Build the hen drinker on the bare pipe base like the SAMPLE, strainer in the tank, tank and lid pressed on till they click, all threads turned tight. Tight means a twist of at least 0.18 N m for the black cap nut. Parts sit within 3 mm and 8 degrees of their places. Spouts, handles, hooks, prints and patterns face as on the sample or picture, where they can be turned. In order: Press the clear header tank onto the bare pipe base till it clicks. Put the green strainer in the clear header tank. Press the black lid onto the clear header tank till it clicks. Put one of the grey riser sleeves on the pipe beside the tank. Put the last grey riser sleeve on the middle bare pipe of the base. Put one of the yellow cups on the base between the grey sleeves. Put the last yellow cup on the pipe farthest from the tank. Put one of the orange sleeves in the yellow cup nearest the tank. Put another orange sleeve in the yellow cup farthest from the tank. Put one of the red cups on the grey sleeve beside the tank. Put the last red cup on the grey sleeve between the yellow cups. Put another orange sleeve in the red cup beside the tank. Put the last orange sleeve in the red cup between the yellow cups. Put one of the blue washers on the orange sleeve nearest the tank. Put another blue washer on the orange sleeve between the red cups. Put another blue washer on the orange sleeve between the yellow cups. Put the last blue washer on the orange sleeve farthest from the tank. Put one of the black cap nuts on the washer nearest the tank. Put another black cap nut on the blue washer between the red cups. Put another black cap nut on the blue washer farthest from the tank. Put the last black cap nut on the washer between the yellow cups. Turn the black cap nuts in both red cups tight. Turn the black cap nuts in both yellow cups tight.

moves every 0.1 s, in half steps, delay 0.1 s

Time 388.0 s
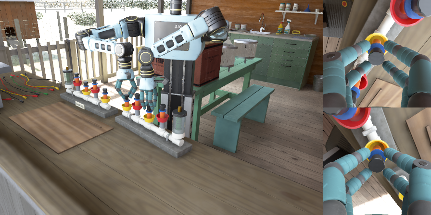C524 R459608536504600493410500456018t519483631i519517631m481517631r481483631e400551590 L488608505508600499487500401018t519517631i519483631m481483631r481517631e552519517

R502498500500336498500 L502500498500336500500
R502498500500336498500 L504500499500336500500
R502498500500336498500 L504500499500336500500
R504498501500336498500 L504498499502336500500
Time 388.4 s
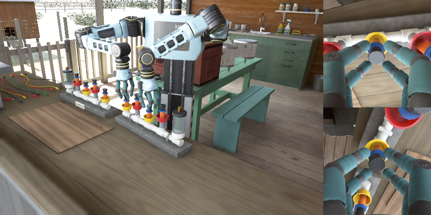C524 R459608536508600499478500402018t519483631i519517631m481517631r481483631e399549590 L488608505506600505569500428018t519517631i519483631m481483631r481517631e551517518

R504498501500344498500 L504498501502344500500
R502498498498386500500 L504498501502386500500
R502498500498434500500 L504498501500434500500
hold
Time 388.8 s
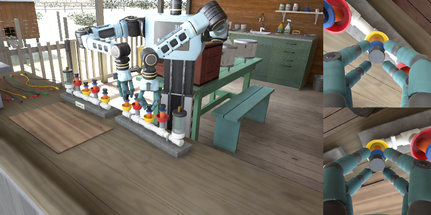C524 R459608536507600504552500415018t519483631i519517631m481517631r481483631e400548587 L489608505500600509600500497018t519517631i519483631m481483631r481517631e552514519

R502500502
hold
hold
Rt500505500i500496500m500495500r500505500 L504498503500502500500t500495500i500504500m500505500r500495500
R504498501502502500500
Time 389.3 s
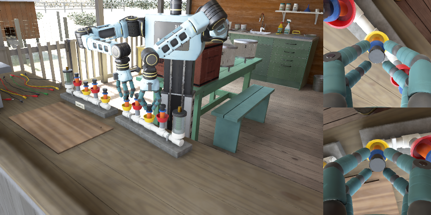C524 R459608536507600505558500419018t519483631i519517631m481517631r481483631e400548587 L489608505500600508600500504018t519517631i519483631m481483631r481517631e552513519

R504498501502504500500t500505500i500496500r500505500 L502498502500504500500t500495500i500504500m500505500r500495500
R504498501500506500500t500505500i500496500m500495500r500505500 L502500502500504500500t500495500i500504500m500505500r500495500
Rt500505500i500496500m500495500r500505500 L502500502500506500500t500495500i500504500m500505500r500495500
R502500502500504500500t500505500i500496500m500495500r500505500 Lt500495500i500504500m500505500r500495500
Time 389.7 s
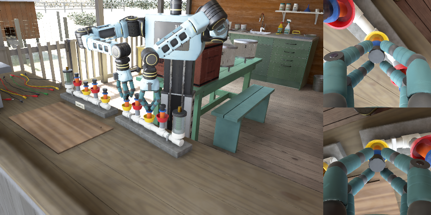C524 R459608536507600505556500417007t519489631i519512631m481511631r481489631e401548587 L489608505500600508600500502007t519510631i519487631m481489631r481511631e552513519

R502500502500504500500t500505500i500495500m500495500r500505500 L502498502500504500500t500499500i500504500m500505500r500495500
R502498502500506500500t500504500m500495500r500505500 L502498500500504500500t500501500i500505500m500505500r500495500
R502498500500506500500i500495500 L502498500500506500500t500493497i500508497m500508496r500492496
R502498500500516500500t500506497i500492497m500491496r500509496e500494498 L504500501500516500500t500484492i500519489m500520488r500480488
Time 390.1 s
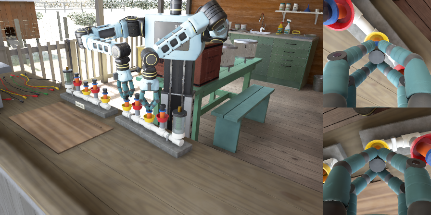C524 R459608536507600505555500416000t519494632i519509631m481508631r481493632e400548587 L488608505500600508600500500002t519509632i519490631m481493632r481507632e552513519

R502500500500556502500t500519489i500473484m500473483r500528483 L504500501500556502500t500482491i500522487m500523486r500477486
R502500502500602502500t500525484i500466475m500465474r500535474 L502498500500602502500t500482490i500525485m500526483r500474483
R502500502500636502500i500467476m500466475 L502498500500638500500t500481488i500528481m500530479r500470479
R504498503500654502500t499525483i500464472m500463471r500537470 L500498502500654500500t500478486i500532477m500533475r500467475e493522496
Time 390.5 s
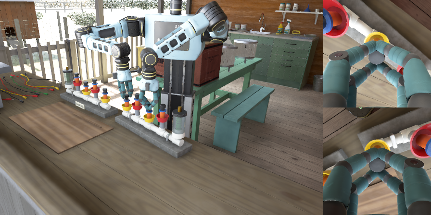C524 R459608536508600503533500406000t519496630i519506631m481506631r481496631e400548588 L489608505502600508597500476000t519504630i519493630m481495630r481505630e552515518

R502498502500660502500t499527480i500461467m500460466r500539465 L502498502500660500500t500476484i500535473m500537470r500464470
R504498503500664502500t499530478i500459462m500458461r500542460 L502498502500662500500t499474481i500538468m500539465r500461465
R504500503500664502500 L502498502500664500500t499473480i500539466m500540463r500460463
R504498503500664502500 L504500503500664500500i500539465
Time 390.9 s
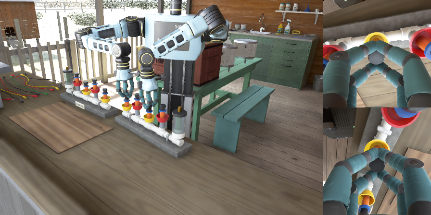C524 R459608536507600496451500413000t519497630i519506630m481505631r481496631e399549590 L488608505507600504546500411000t519503629i519494630m481495630r481504630e551518518

R504498503498664502500e506508493 L504498503500664500500
R504498503498664502500 L504498503498664500500
R504498501500664502500 L505498503500664500500
R504500501500664502500 L505498503500664502500e522504492
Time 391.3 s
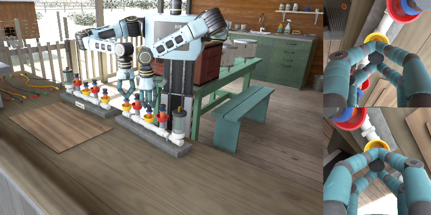C524 R459608536501600492401500483000t519497630i519506630m481505631r481496631e400551590 L488608505508600497459500409000t519503629i519494630m481495630r481504630e552520516

R504500501500666502500 L505498503500664502500
R504498501500666502500 L506498501500664502500
R504498501500664502500 L508498502498664500500
R504498501500664502500t500529478 L506498501498664500500
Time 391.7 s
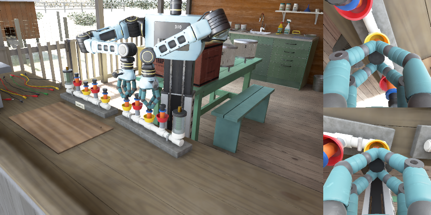C524 R459608536494600495434500575000t519497630i519506630m481505631r481496631e403556586 L488609506501600492401500486000t519503629i519494629m481495630r481504630e558521515

R502498498499664504500 L506498499500664502500
R502500498499664504500 L506500499500664502500e531518490
R502500498500664502500 L504500499500664502500
R502498500500664502500 L504500499500664500500
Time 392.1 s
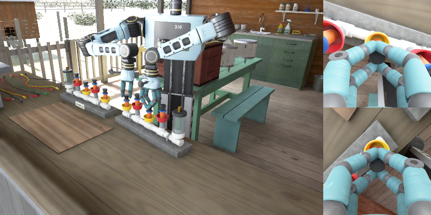C524 R459609536492600501505500600000t519497630i519506630m481505631r481496631e405559584 L489608506495600494420500560000t518503629i519494629m481495630r481504630e562523513

R500500500500664502500e508516500 L502500498500664500500
R500498500502664502500 L502500500500664500500
R500498500502664502500 L504500501500664502500
R500498502500664502500 L504500501500664502500
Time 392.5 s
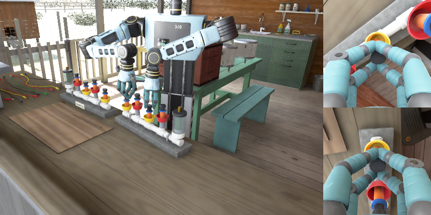C524 R459609536496600507581500558000t519497630i519506630m481505631r481496631e406562584 L489609505492600500496500600000t519503629i519494629m481495630r481504630e565527512

R500500502500664502500 L504500501500664502500e492524498
R502500502500656502500 L504500501500656500500
R502498502500614502500 L504500501500616500500
R502498502500566500500 L504500501
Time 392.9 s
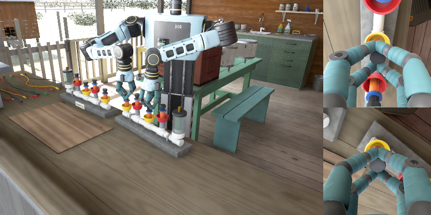C524 R459609536503600508594500465000t519497630i519506630m481505631r481496631e406565588 L488609505495600507581500559000t519503629i519494630m481495630r481504630e564531512

R502498502500528500500
hold
hold
hold
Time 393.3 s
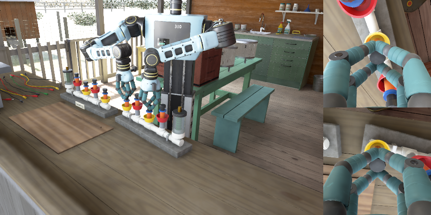C524 R459609536505600507585500447000t519497630i519506630m481505631r481496631e406565589 L488609505496600508591500542000t519503629i519494630m481495630r481504630e563532512

R504498501500496500500t499528479i500459463m500459462r500541461 L504498501500498500500i500539466m500540464r500461464
R504498501500486500500t499520486i500468475m500468474r500532474 L504498501500486500500t500482488i500530478m500531476r500469476
R504498501500444500500t499502497i500490493m500491493r500509493 L506498501500444500500t500500498i500509494m500509493r500492493
R504498501500398500500t500488501i500508500m500510500r500490500 L506500501500398500500t500513502i500492501m500490500r500510500
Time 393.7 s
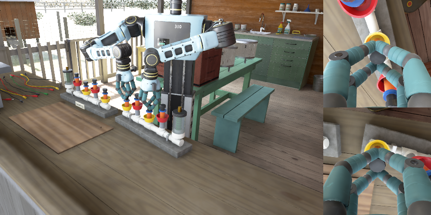C524 R459609536505600507587499451000t519497630i519506630m481505631r481496631e406565589 L488609505496600508589500545000t519503629i519493630m481495630r481504630e563532512

R504498501500362500500t500487502i500511501m500512501r500488501 L505500503500362500500t500513502i500489502m500488501r500512501e512480500
R504498501500346500500r500489501 L504498501500344500500r500511502
R504500503500338500500 L504498503500336500500i500492502
R504500503500336500500 L504498503500336500500i500497501
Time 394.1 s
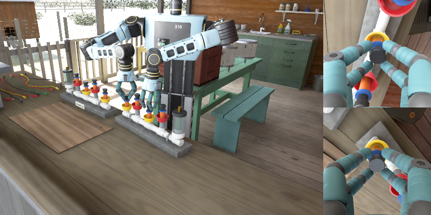C524 R459609536499600508598500520015t519484631i519515631m481515631r481485631e406563586 L489609505492600503538500593015t519516631i519485631m481485631r481515631e565529512

R504498503500336498500 L501498504500334500500i500499500e489472506
R504498503502336498500 L501500504500334500500
R501498504500336498500 L501498504500334500500
R501500504500336500500 L501498504500336500500
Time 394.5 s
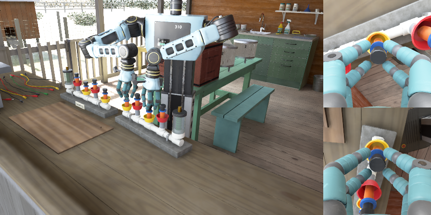C524 R460609536493600504546500589017t519483631i519517631m481517631r481483631e406560584 L489609505493600496451500587017t519517631i519483631m481483631r481517631e564525513

R501500504500336500500 L501498504500336500500
R502498502500336500500 L500498502500336500500e465482511
R501498504500336498500 L500498502498334500500
R502498502500334498500e482470517 L500498502498334500500
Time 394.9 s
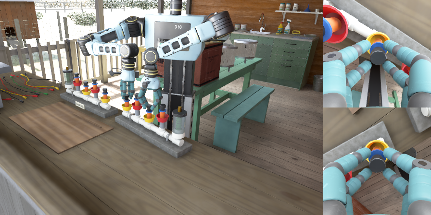C524 R460609536493600496449500586017t519483631i519517631m481517631r481483631e403556586 L489609505500600492400500505017t519517631i519483631m481483631r481517631e558521515

R499498504500334498500 L500500502498334500500
R500498502500334498500 L500498500500336500500
R500498502500336498500 L502500500500336500500
R502500500498336498500 L502498500500336500500
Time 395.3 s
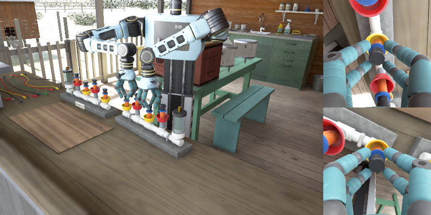C524 R459609536498600493403500524017t519483631i519517631m481517631r481483631e401553588 L488609505505600494426500433017t519517631i519483631m481483631r481517631e554520516

R502500502498336498500 L502500500500336500500
R502500502500336498500 L502498500500336500500
R500498500500336498500 L502498500500336500500e486490507
R500498498500334498500 L502498500500336500500
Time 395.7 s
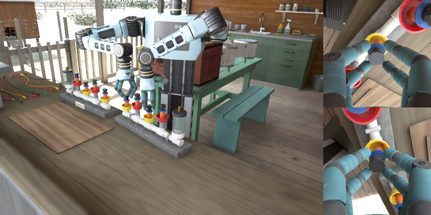C524 R459609536505600494420500440017t519483631i519517631m481517631r481483631e399550591 L488609505508600501506500400017t519517631i519483631m481483631r481517631e552519517

R502498500500334498500 L504500499500336500500
R502498500500334498500e503486484 L504498499500334500500
R504498501500336498500 L504498499500334500500
R502498498500344498500 L504498501500344500500
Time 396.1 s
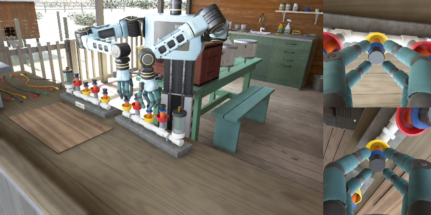C524 R459609536508600500498500400017t519483631i519517631m481517631r481483631e399549589 L488609505505600506582500443018t519517631i519483631m481483631r481517631e551517518

R502498500500386498500 L504500501502386500500
R502498500500432500500 L504498501502434500500
hold
hold
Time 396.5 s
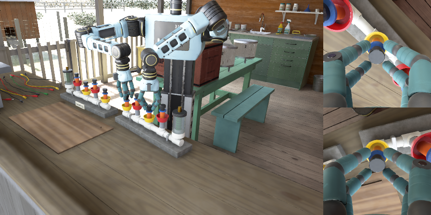C524 R459609536507600505555500416017t519483631i519517631m481517631r481483631e400548587 L489609505500600509600500499018t519517631i519483631m481483631r481517631e551513519

R502500500500498500500
hold
hold
R504498503
hold
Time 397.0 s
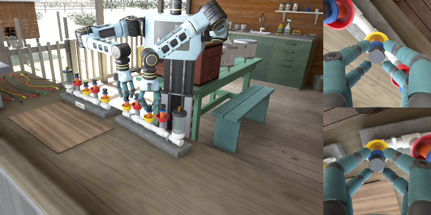C524 R459609536507600505556500417017t519483631i519517631m481517631r481483631e401548586 L489609505500600509600500501018t519517631i519483631m481483631r481517631e552513519

L502500502
hold
L501500504
hold
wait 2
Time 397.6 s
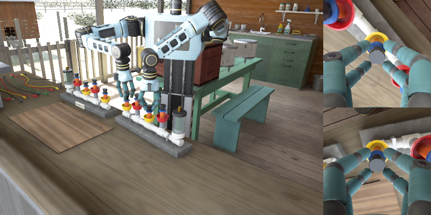C524 R459609536507600505556500417017t519483631i519517631m481517631r481483631e401548586 L488609505500600509600500501018t519517631i519483631m481483631r481517631e551513519

R502500500498502500500t500506500i500495500m500495500r500505500 L502498500t500496500i500505500m500505500r500495500
L502498500500502500500
R502498502500504500500t500506500i500495500m500495500r500505500 L502498500500504500500t500496500i500505500r500495500
R502498502500504500500t500506500i500495500m500495500r500505500 Lt500496500i500505500m500505500r500495500
R502498502500504500500t500506500i500495500m500495500r500505500 L502500500500504502500t500496500i500505500m500505500r500495500
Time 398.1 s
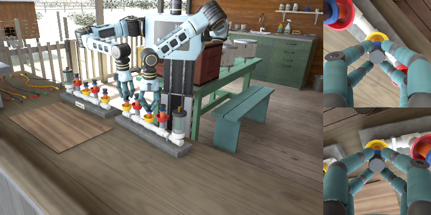C524 R459609536507600505555500417008t519489631i519513631m481513631r481487631e400548587 L488609505500600509600500501010t519513631i519487631m481487631r481513631e551513519

R502498500500504500500t500506500i500495500m500495500r500505500 L504500501500504502500t500496500i500505500m500505500r500495500
R502498500500504500500i500495500m500495500r500505500 L504498501500506500500t499496500i500506500m500505500r500495500
R502498500500506500500t500502499i500498499m500498499r500502499 L504498501498506500500t499495500i500500499m500505500r500495500
R502500500500506500500t500512494i500483492m500484492r500516492 L502498500498506500500t500497500i500502499m500502500r500498500
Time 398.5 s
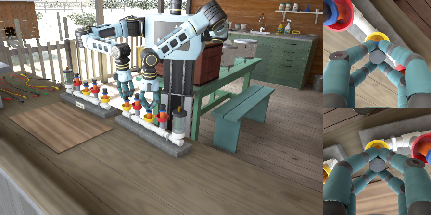C524 R459609536507600505553500415000t519494632i519508632m481508632r481493631e400548587 L488609505500600509600500498001t519508631i519491632m481492631r481507631e551514519

R502500500500516500500t500520488i500471482m500472482r500528482 L502500500500514500500t500488494i500521489m500519490r500481490
R502500502500556502500t499524484i500466475m500466476r500533476 L502500500500554500500t500477485i500537475m500534475r500466475
R502500502500600502500i500466476m500468477r500532477 L500500500500600500500t500476484i500537473m500536473r500464472
R501500504500636502500t500522486 L502498500500638500500t500475483i500538469m500538469r500462468
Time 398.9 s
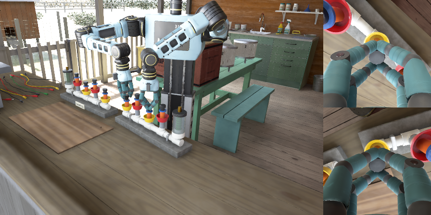C524 R459609536508600504545500411000t519497630i519507631m481505630r481495630e400548587 L488609505501600508599500489000t519505630i519494630m481495631r481505631e551514519

R501500504500654500500t500524483i500463471m500465472r500535472 L500498500500656500500t500473481i500541464m500540464r500460464
R502498502500660500500t500527481i500460467m500462468r500537468 L502498502500660500500t499472479i500542461m500541461r500459461
R504498503500662502500t499529478i500458462m500459463r500540463e499506506 L502498502500662500500
R504500503500664502500 L502498502500662500500m500541462
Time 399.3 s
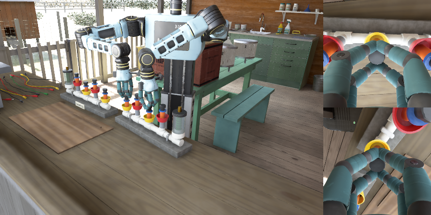C524 R459609536508600497459500409000t519497630i519506631m481505630r481496630e399550591 L488609505507600505554500416000t519504629i519495630m481495630r481504631e551519517

R504500503500664502500 L502498502500664500500t500473480
R504500503500664502500 L504498503500664500500e509504496
R504500503500664502500 L504498503500664500500
R504498501500664502500 L504498503498662500500
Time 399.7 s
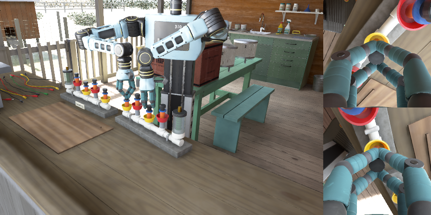C524 R459609536503600492407500463000t519497630i519506631m481505630r481496630e399551590 L488609505508600498479500402000t519504629i519495630m481495630r481504631e552520517

R504500501500664502500 L504500503498662500500
R504498501500664502500 L504498501500662502500
R502500500498664502500 L506498501500664500500
R502500500500664502500e517518479 L506498501500664500500
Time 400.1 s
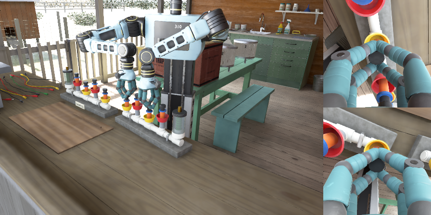C524 R459609536495600494419500559000t519497630i519506631m481505630r481496630e402555587 L488609506503600492406500465000t519504629i519495630m481495630r481504631e556521515

R502500500500664502500 L506500501500664500500e533512490
R502498498500662502500t500529478 L504500499500662500500
R502498500500662502500 L504500499500662502500
R502500500500662502500 L504498499500662502500
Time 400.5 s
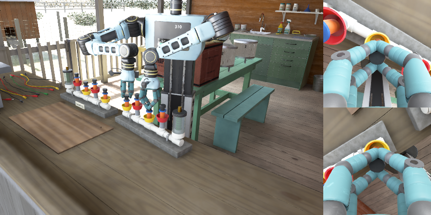C524 R459609536492600499484500599000t519497630i519506631m481505630r481496630e404557585 L488609506497600492409500541000t519504629i519495630m481495630r481504631e560523514

R500500500500664502500 L504498499500664502500
R500500500502664502500 L502498498500664500500e513520495
R500498500502664502500 L502500498500664500500
R500500502500664502500 L500500500500664500500
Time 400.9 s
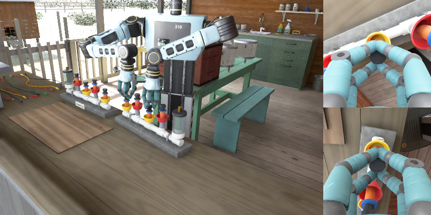C524 R459609536495600506574500567000t519497630i519506631m481505630r481496630e406562585 L489609505492600499485500599000t519504629i519495630m481495630r481504631e564527512

R500500502500662502500 L502500500500664500500
R500500502500662502500 L502500500500662500500
R500500502500654502500 L502500500500654502500
R500498502500614500500 L504500501500614502500
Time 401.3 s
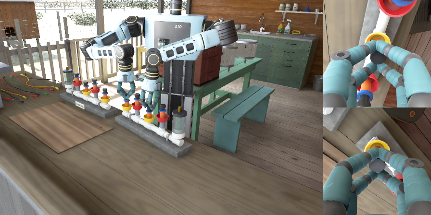C524 R459609536501600508600500496000t519497630i519506631m481505630r481496630e406564587 L488609505493600505559500581000t519504629i519495630m481495630r481504631e564530512

R502498502500566500500 L504500501500566500500
hold
L504498501500510500500
hold
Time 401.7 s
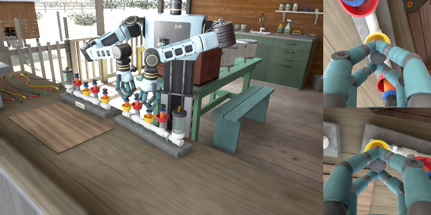C524 R459609536505600507586499449000t519498630i519506631m481505630r481496630e406566589 L488609505496600508590500543000t519504629i519495630m481495630r481504630e563532512

hold
Rt499527480i500460465m500461466r500538467
Rt499524483i500463470m500464471r500535472 Li500542462r500459462
R502498500500498500500t499516489i500472480m500473481r500526481 L504500501500496500500t499481488i500533475m500532475r500468475
R502498500500488500500t500500497i500492494m500494495r500506495 L504500501500486500500t499499498i500510493m500509493r500491493
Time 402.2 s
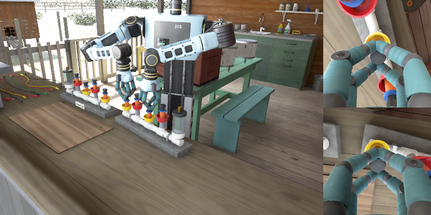C524 R459609536505600507585499448000t519497630i519507631m481505630r481496630e406566589 L488609505496600508591500542000t519504629i519495630m481495630r481504631e563532512

R502498500500446500500t500487501i500508500m500510501r500490501 L506500501500444500500t499512502i500491500m500490500r500510500e502486500
R504498501500398500500t500487502i500511501m500512501r500488501 L506498501500398500500t499512502i500488501m500488501r500513501
R504498501500362500500 L506498501500360500500
R506498501500344500500i500507501 L504498503500344500500t500505501i500492501m500494501r500507501
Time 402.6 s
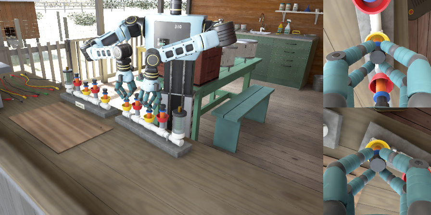C524 R459609536502600508599499488014t519485631i519515631m481515631r481486631e406565587 L489609505494600505565500576013t518515631i519486631m481485631r481514631e564530512

R504498501500338500500i500503500 L504498503500338500500i500497500
R504498503500336500500i500501500 L501498504500336500500i500499500
R503500505500336500500 L501498504500334500500e489472506
R503498505500336500500 L501500506500334502500
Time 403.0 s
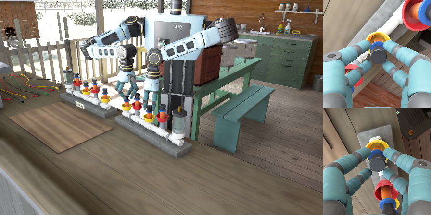C524 R459609536495600506579500561018t519483631i519517631m481517631r481483631e406562585 L489609505492600499494500600018t518517631i519483631m481483631r481517631e565527512

R501500504500336500500 L501498504500334502500
R502498502500336500500e487470501 L501498504500336502500
R502498502500336498500 L502498502500336500500
R502498502500336498500 L500500502500336500500
